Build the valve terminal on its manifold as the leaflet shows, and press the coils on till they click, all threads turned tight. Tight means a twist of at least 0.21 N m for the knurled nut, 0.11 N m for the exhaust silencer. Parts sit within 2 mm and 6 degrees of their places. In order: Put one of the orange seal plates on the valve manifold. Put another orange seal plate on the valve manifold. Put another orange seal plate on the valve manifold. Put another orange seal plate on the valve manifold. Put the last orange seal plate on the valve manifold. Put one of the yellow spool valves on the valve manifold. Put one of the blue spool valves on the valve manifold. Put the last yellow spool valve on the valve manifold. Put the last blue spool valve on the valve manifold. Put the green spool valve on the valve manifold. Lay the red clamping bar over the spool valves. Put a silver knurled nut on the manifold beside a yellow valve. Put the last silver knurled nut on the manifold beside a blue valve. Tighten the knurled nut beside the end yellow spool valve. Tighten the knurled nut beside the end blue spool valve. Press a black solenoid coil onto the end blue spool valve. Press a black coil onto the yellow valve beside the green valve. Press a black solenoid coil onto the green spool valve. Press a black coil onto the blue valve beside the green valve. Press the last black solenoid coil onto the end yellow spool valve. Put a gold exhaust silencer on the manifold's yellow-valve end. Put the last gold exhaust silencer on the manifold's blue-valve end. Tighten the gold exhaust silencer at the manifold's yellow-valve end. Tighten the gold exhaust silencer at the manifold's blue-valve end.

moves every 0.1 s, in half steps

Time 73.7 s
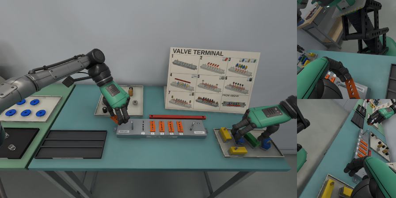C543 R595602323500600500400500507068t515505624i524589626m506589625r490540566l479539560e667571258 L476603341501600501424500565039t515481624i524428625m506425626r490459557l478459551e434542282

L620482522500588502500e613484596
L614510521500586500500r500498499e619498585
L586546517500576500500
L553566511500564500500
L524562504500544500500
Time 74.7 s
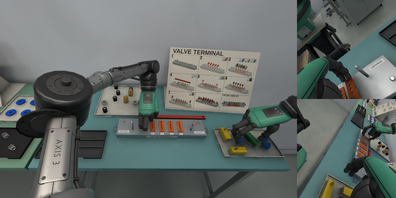C543 R595602323500600500400500507068t515505624i524589626m506589625r490540566l479539560e667571258 L502614346500600501497499600039t515481624i524428625m506425626r490457556l478458550e464547303

L498504500500496500500
L498508500498494500500
L498510500498494500500
L500508500
L500510498
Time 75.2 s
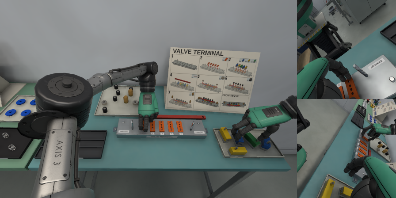C543 R595602323500600500400500507068t515505624i524589626m506589625r490540566l479539560e667571258 L501616346500600500494500600039t514481624i523428625m506425626r490457556l478458550e464548303

L500514498e504500501
L500516500
L500514500
L500512498
hold
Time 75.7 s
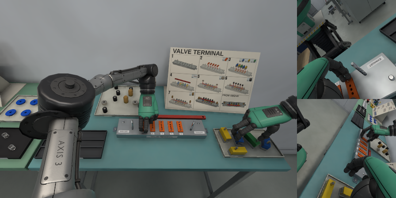C543 R595602323500600500400500507068t515505624i524589626m506589625r490540566l479539560e667571258 L502618346500600500494500600040t515482624i523428625m506425626r490457556l478458550e465549303

hold
hold
R497528491500492500500 Lt500492499i500502500m500504499
R494558485500484500500 L498500498t500497500i500501500m500501500
R494574487500484500500 Lt500501500i500499500m500499500
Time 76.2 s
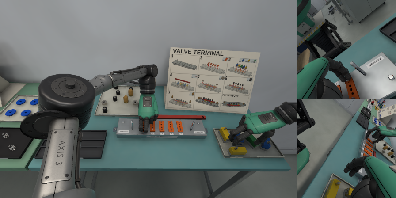C543 R594610321500600500400500500068t515505624i524589626m506589625r490540566l479539560e667572257 L502619346500600500494500600041t515483624i524428625m506425626r490457556l478458550e465549303

R497568493500492500500 L500496498i500498500m500498500
R500552498 L500476498t500502500i500497500m500497500
R500536498 L498454498500496500500t500499500i500501500m500503500r500503511l501503509
R500516500 L485440495500472500500t501494500m500504499r500503510
R500504500 L471438491500444500500t501490499i500505500m500506499r500501506l501501505e440472472
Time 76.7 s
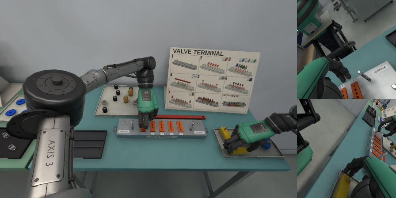C543 R595620321500600500400500498068t515505624i524589626m506589625r490540566l479539560e666575256 L500609345500600500481500598039t515481624i524428625m506427625r490460565l479461558e461546302

L451446488500424500500t500496500i500501500m500502500r500500503l500500503e418468456
L442458484500416500500t500497500i500502500m500502500r500500501l500500501
L436466481500412500500t500502500i500498500m500499500
L435468479500412500500t500501500
L434470481500412500500m500499500e411492406
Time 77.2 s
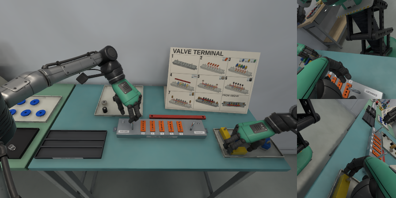C543 R594620321500600500400500498068t515505624i524589626m506589625r490540566l479539560e666575256 L485599341500600501418499558035t515478624i524428625m507428625r490460566l479461559e438541286

R500500498 L434474481498412500500e419496401
L434474481498412500500e431504393
L433478478500412500500e438516388
L433478478500412500500
L433480478500412500500
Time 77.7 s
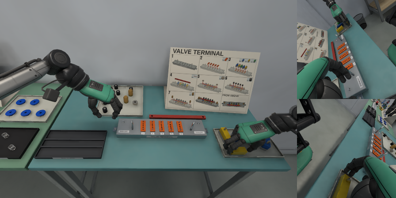C543 R594620320500600500400500498068t515505624i524589626m506589625r490540566l479539560e666575256 L467593336500600500402500482036t515478624i524428625m507428625r490460566l479461559e420543258

L432480480500412502500
L432480480500412502500
L436484481500416500500
L442488482500424500500
L453494488500440502500
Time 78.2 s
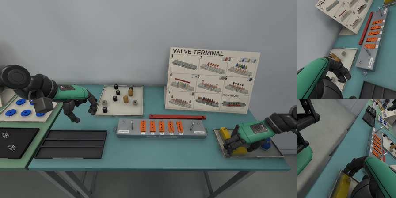C543 R594620320500600500400500498068t515505624i524589626m506589625r490540566l479539560e666575256 L451589331500600501439501421036t515478624i524428625m506428625r490460566l479461559e415555234

L467500492500456502500
L483502495498476500500
hold
hold
hold
Rt500506500i500495500m500494500
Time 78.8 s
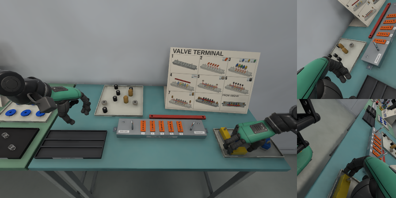C543 R594620321500600500400500498068t515505624i524589626m506588625r490540566l479539560e666575256 L447590330500600500452500412036t515478624i524428625m506428625r490460566l479461559e415557230

Rt500512500i500490500m500489500
Rt500511500i500489500m500489500
Rt500506500i500498500m500498500
Rt500512499i500497500m500496499r500500497l500500498 L500500500
Rt501521497i499493499m500492498l501500497
Rt501521497i499491499m500490498r500500497
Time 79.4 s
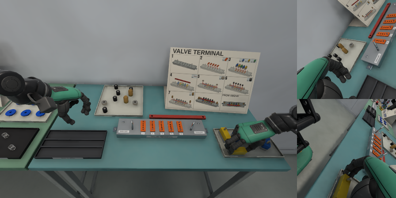C543 R594620321500600500400500498052t515514624i524581626m506581625r490540565l479539559e666575256 L447590330500600500452500412036t515478624i524428625m506428625r490460566l479461559e415557230

Rt501522496i499488498m500487497r500500497l501501497
R500486500r500500497
R500466500l500500498
R483442505500510500500t502522496r500500497l500500498
R453428514500532500500
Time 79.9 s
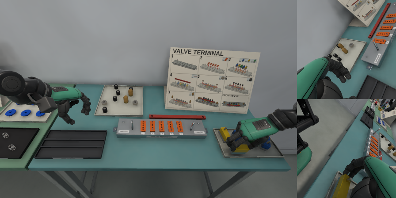C543 R593614321500600500400500500051t515515624i524580625m506580625r490540560l479540554e666574257 L447590330500600500452500413036t515478624i524428625m506428625r490460566l479461559e415557230

R421432525500550500500r500501497l500501498
R395450533500560500500
R378470536500564500500
R372482539500566500500r500501498l500501498
R372488539502566500500
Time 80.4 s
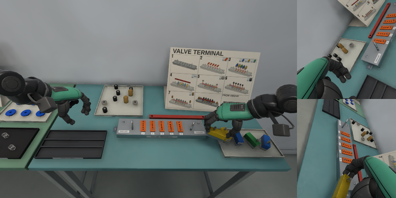C543 R567602329500600499413501550050t515515625i524580625m506580625r490541557l479541552e654582274 L447590330500600500452500413036t515478624i524428625m506428625r490460566l479461559e415557230

R372492539502566500500
R370496539502566498500r499502499
R370502539502566498500
R370506539504566499500
R372512539502566498500
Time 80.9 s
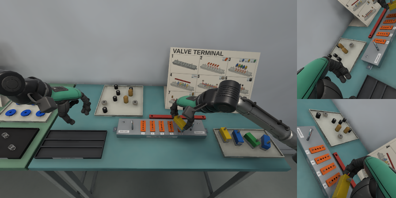C543 R534602339500600499455501589050t516515625i524580625m506580625r490543556l478542551e621587296 L447590330500600500452500413036t515478624i524428625m507428625r490460566l479461559e415557230

R381516534502562498500
R398522529502554498500
R425528522502542498500
R458532511502526498500
R483528505502514500500e480500497
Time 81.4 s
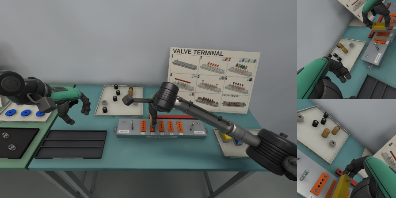C543 R511606346500600499495501600050t516515625i524580625m506580625r490543556l478542551e591586301 L447590330500600500452500413036t515478624i524428625m506428625r490460566l479461559e415557230

Re498500500 Le500508500
hold
hold
hold
R505502497500498498500
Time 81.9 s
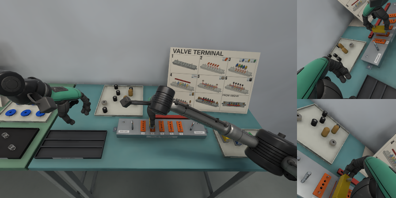C543 R510609346500600500498500600050t516515625i524580625m506580625r490543556l478542551e591586301 L447590330500600500452500413036t515478624i524428625m506428625r490460566l479461559e416558230

R507504493500496498500
R505506495
R502506498
R502506500
R500506500
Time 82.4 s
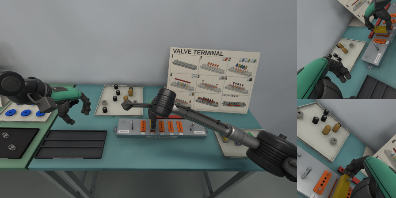C543 R511611346501600500496500600050t516515625i524580625m506580625r490543556l478542551e592587300 L447590330500600500452500413036t515478624i524428625m507428625r490460566l479461559e416558230

R500508500
R500510500
R502512500
R502510500
hold
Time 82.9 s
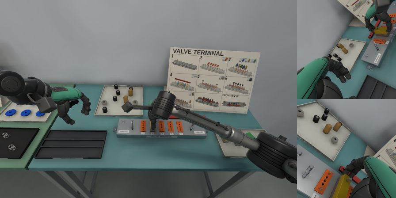C543 R511613346500600500497500600050t516514625i524580625m506580625r490543556l478542551e593587300 L447590330500600500452500413036t515478624i524428625m506428625r490460566l479461559e416558230

R500506500500500500500
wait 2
Rt500518497i500493499m500492498
R502504500t500506500i500498500m500497500
Rt500499500i500501500m500501500
R500498500t500499500i500501500m500501500
R500480498t500499500i500502500m500502500
